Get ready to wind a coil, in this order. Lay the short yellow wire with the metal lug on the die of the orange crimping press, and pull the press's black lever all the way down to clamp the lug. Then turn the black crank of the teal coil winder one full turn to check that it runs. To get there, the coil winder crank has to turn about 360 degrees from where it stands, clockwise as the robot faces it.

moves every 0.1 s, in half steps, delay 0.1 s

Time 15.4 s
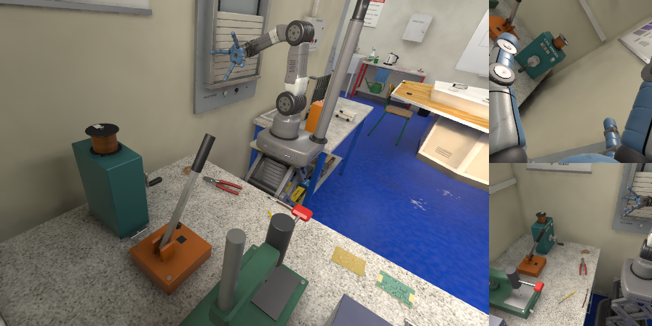C533 R488550520455511412411484544126t500427623i596500609m500572623r404500608e558516526

R481516462513488483500t500512500m500488500
R485530444519486475500t500512500
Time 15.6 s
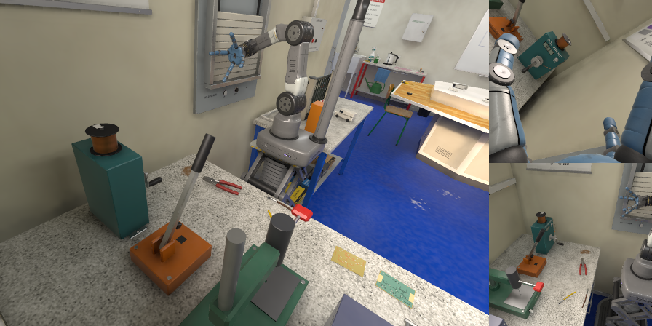C533 R486551517458515411409487540126t500430623i596500609m500570624r404500608e558516526

R498540431524488471500t500510499m500490499
R513544426526492470500t500507499m500490499
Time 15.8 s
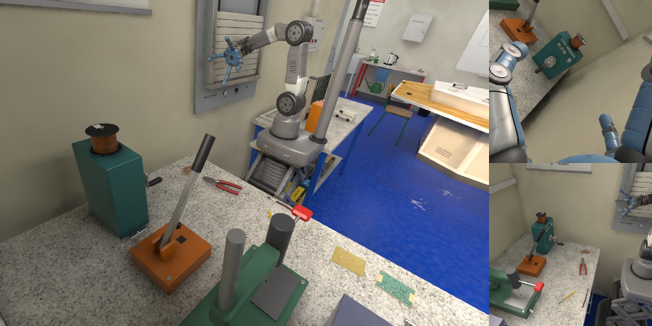C533 R485555511465526410406493535109t500439623i596500609m500561624r404500608e558516525

R524546428526492470500t500505500m500489500
R529548431525492473500t500505500m500488500
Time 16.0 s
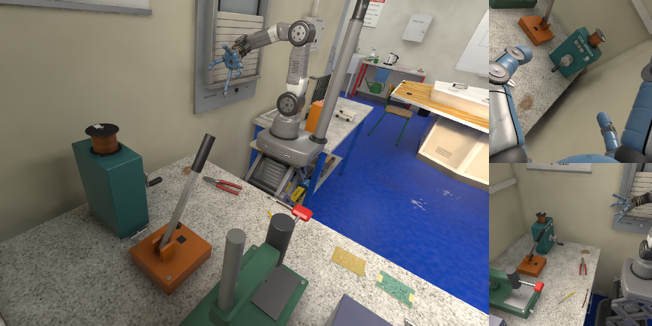C533 R487560503471538412405501532099t500443623i596500609m500555623r404500608e560516522

R532548432526492476500t500506500m500488499
R535548435527490480500t500507500m500488496
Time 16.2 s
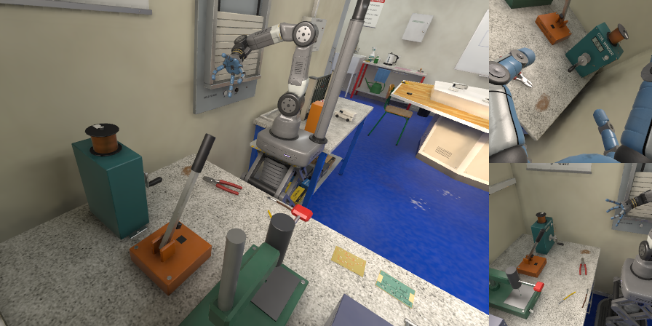C533 R490566495478548415404507529089t500446623i596500609m500548623r404500608e563516520

R537548435528490482500t500508500m500488492
R538548437528488484500t500508500m500487489
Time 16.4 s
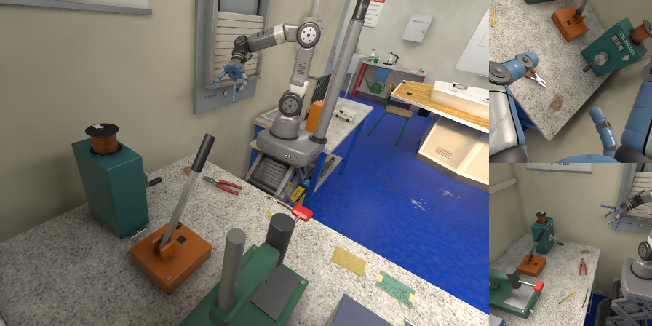C533 R496573486487561422404512525073t500452623i596500609m500538619r404500608e567516519

R540548438527486487500t500508498m500488492
R543548439527484491500t500508495m500489496
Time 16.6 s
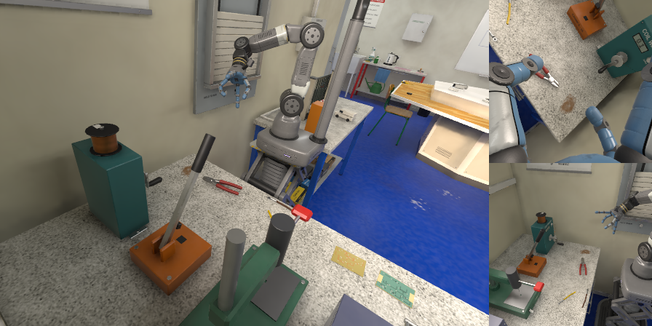C533 R499577481492567426404514523063t500456623i596500609m500532614r404500608e568516519

R543548439527484493500t500510492m500490499
R543548441526484495500t500512490m500489499
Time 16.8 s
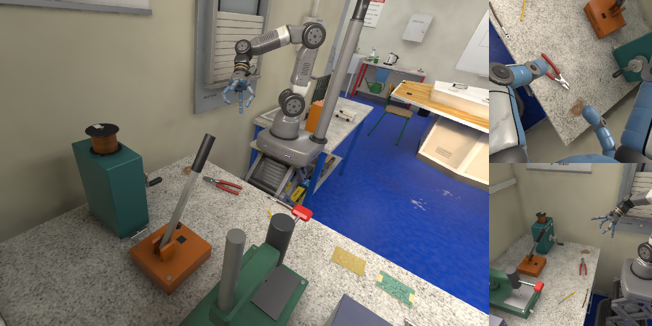C533 R504583474499575433403515518051t500461620i596500609m500526612r404500608e569516520

R543550441525482498500t500511493m500494500
R546550442523480501500t500508496m500495499
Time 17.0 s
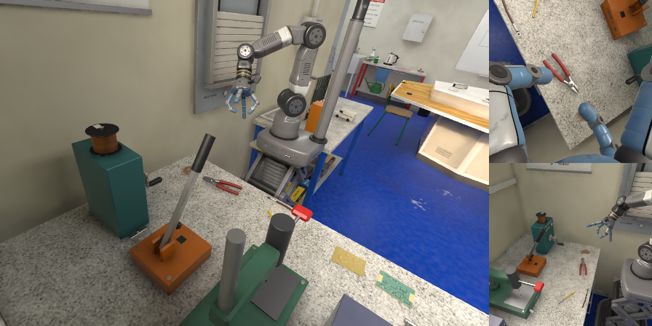C533 R510590466505582443402514512035t500471612i596500609m500519611r404500608e567516520

R546550442522482503500t500506499
R548550444521482506500t500505500m500498500
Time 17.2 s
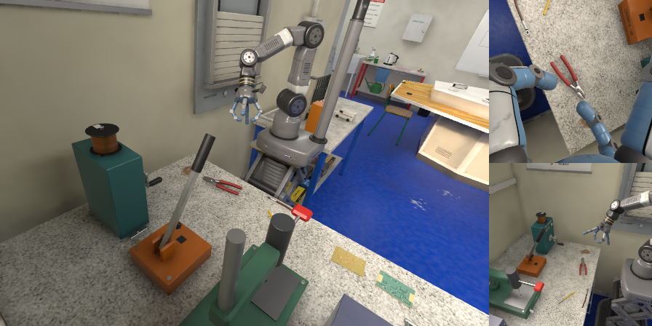C533 R515596460507587451401512506029t500475611i596500609m500518611r404500608e565516519

R549550445518480509500t500505500
R550552447516480509500t500506500
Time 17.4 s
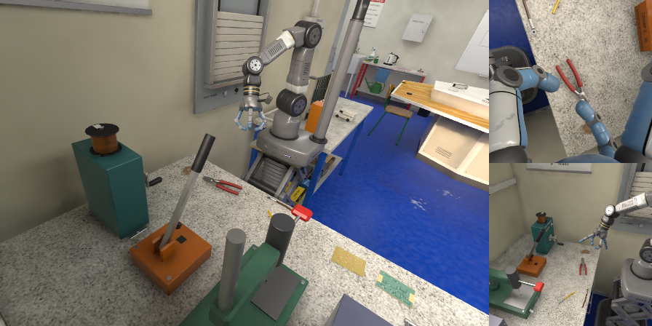C533 R519600456508590457400510502026t500477611i596500609m500517611r404500608e563516518

R550554447516482509500t500505500
R550554447512484511500t500501499m500497498
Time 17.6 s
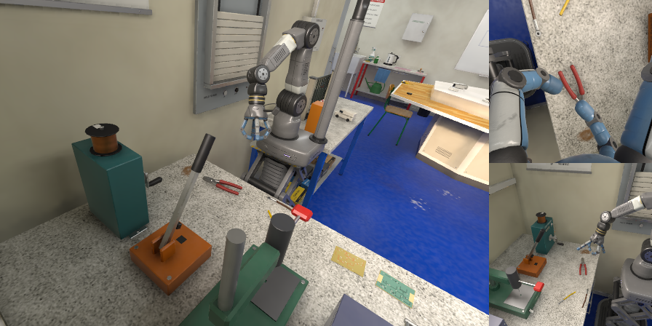C533 R526607448507593465400505493021t500482611i596500609m500517611r404500608e559516513

R550554449510484511500t500503497i496500503m500492495r504500503
R552556453508482512500t500501500i500500499m500501500r499500500
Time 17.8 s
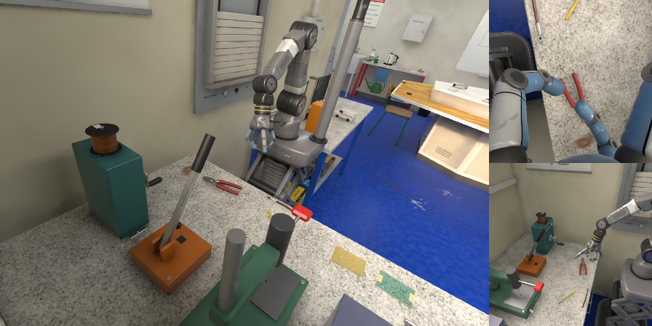C533 R532613443505595469401501487018t500482610i595500609m500514609r405500609e557517507

R552558455506484511500i501500499r499500499
R554560459503486509500
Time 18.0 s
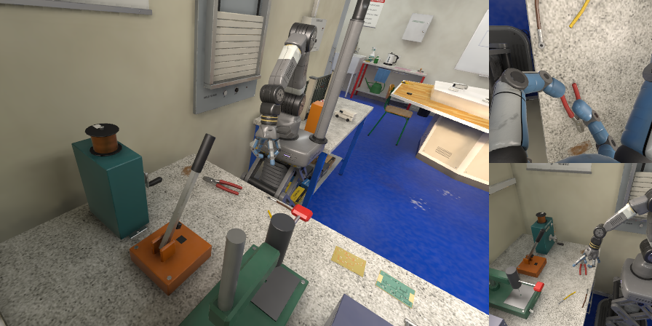C533 R537620438502596472402497481018t500483611i595500609m500515610r405500609e556519501

R552560461501486510500i501500500m500502501
R552564468501486508500
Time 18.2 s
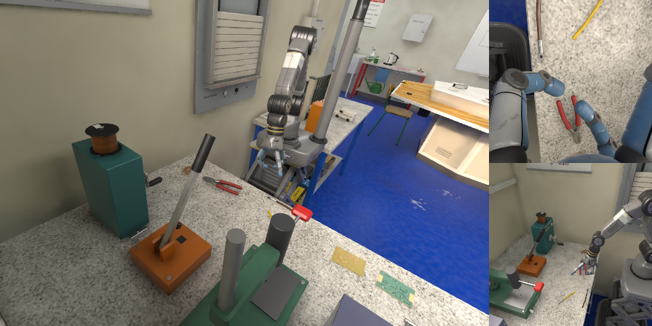C533 R542625435501596473403494477020t500483611i596500608m500516611r404500609e556520497

R552564472500488506500
R543556483499492504500
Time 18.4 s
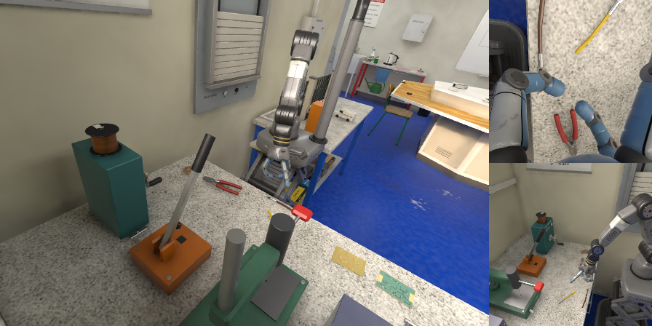C533 R547632431499597474404492472020t500483611i596500608m500517611r404500608e557523490

R532544494499494503500
R517524501
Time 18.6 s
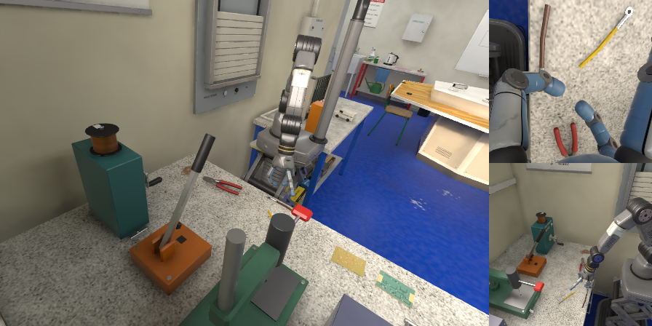C533 R552638429498597474405490470020t500483611i596500609m500517611r404500608e558526484

hold
hold
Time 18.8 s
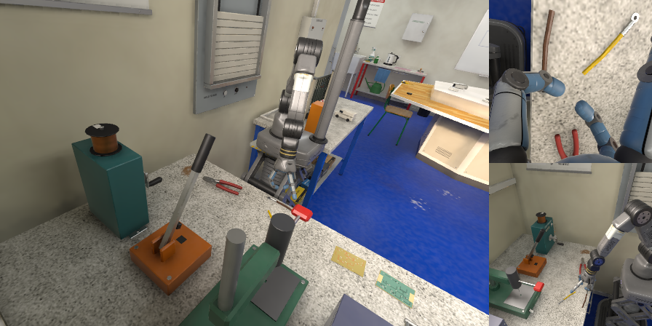C533 R553641429498596474406490469020t500483611i596500609m500517611r404500608e559527481

hold
hold
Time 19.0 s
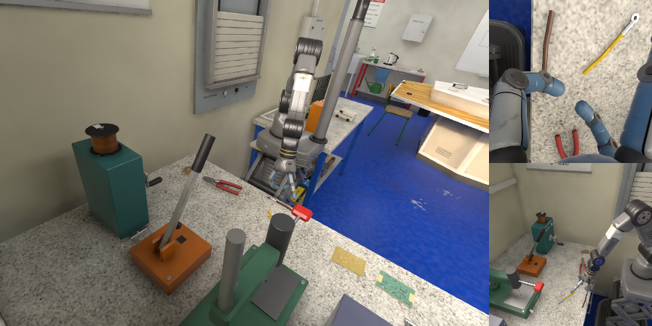C533 R553641429498596474406490469020t500483611i596500609m500517611r404500608e559527482

hold
R499496504
R497496505
hold
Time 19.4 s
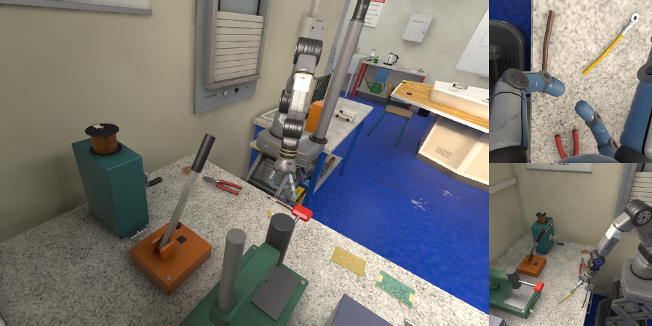C533 R553640429498596474406490469020t500483611i596500609m500517611r404500608e559527482

hold
hold
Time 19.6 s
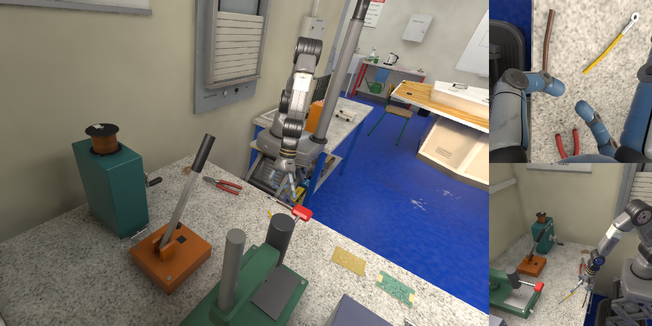C533 R553640429498596474406490469020t500483611i596500609m500517611r404500608e559527482

R491518486508500499500
R480538471516500499500
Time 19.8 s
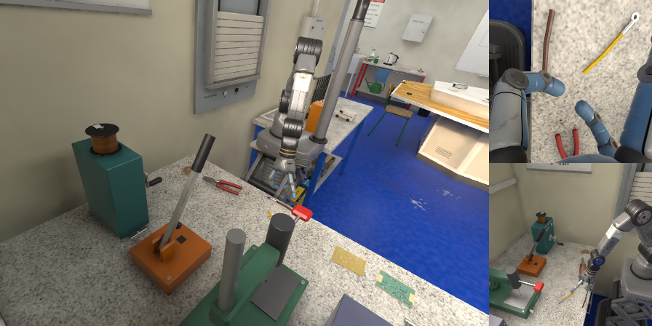C533 R553642428498597476406491469020t500483611i596500609m500517611r404500608e558529480

R471554459525500498500
R470560455527500497500
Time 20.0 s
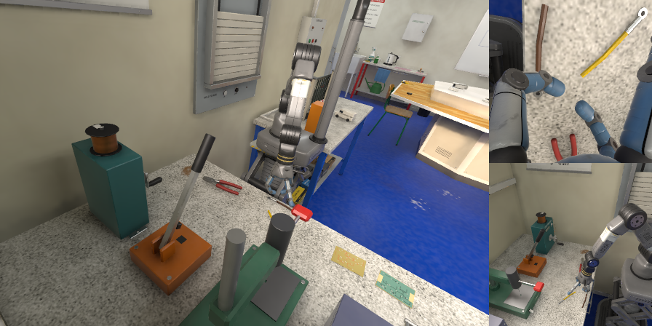C533 R550648424499599485405494468020t500483611i596500609m500517611r404500608e556535473

R475556462522500497500
R480548473514500497500
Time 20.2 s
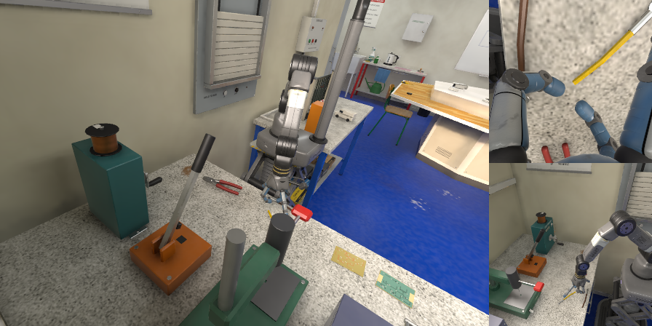C533 R547653421500600492405498468020t500483611i596500609m500517611r404500608e555539468

R489538487508500499500
R496530495
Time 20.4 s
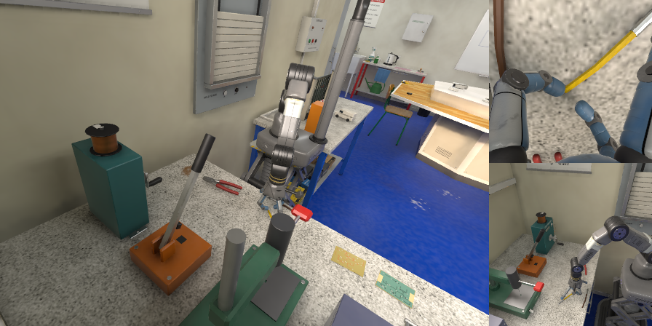C533 R546658418501600497405500467020t500483611i596500609m500517611r404500608e553546463

R500522500
R498516501
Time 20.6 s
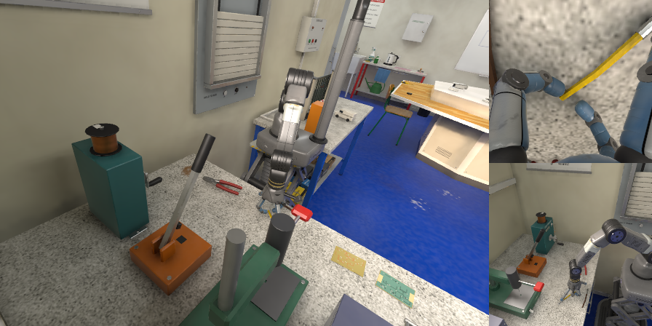C533 R546662418501600498405500467020t500483611i596500609m500517611r404500608e553549461

R499508503
hold
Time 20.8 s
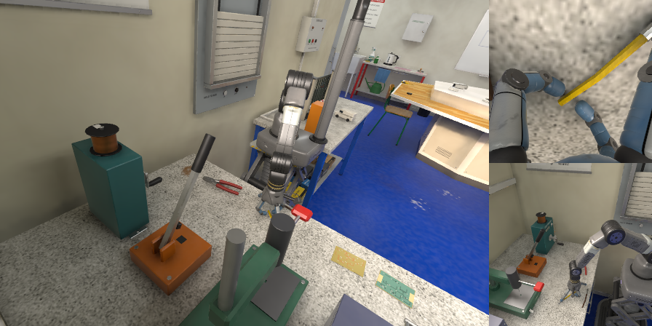C533 R545663418501600497405500467020t500483611i597500608m500517611r404500608e552551460

Ri499500501r501500501
hold
hold
